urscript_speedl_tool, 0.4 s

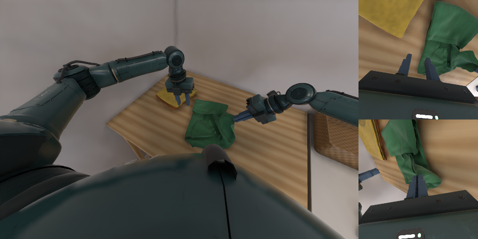R 251 409 317, -56 81 19, 76 59 -27, 3. L 21 404 411, 19 98 -6, 93 -20 -30, 35. Base. Head 14 53. Camera 1277, 0 79 61, 100 0 0

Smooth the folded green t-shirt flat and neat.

speedl(in_tool([0.000, 0.000, 0.000, 0.00, 0.00, 0.00]), a=5) # right
rq_move(241) # right
speedl(in_tool([0.015, -0.020, -0.004, -0.02, -0.01, 0.02]), a=5) # left
rq_move(174) # left
set_base([0.000, 0.000, 0.000])
set_head([0.00, 0.00])
